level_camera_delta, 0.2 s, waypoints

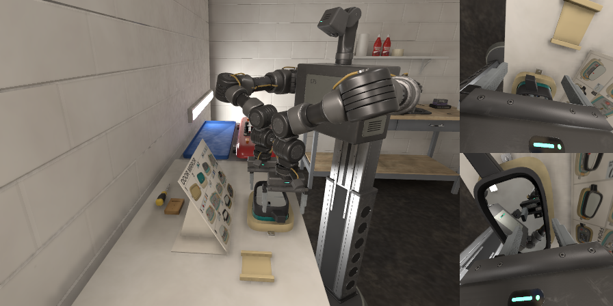R 124 503 956, 0 100 0, -100 0 8, 61. L 174 478 756, -1 100 0, -100 -1 6, 110. Base. Camera 625, 0 35 94, 100 0 0

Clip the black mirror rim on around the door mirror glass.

R519500500500498500540 L500500500 B500500500
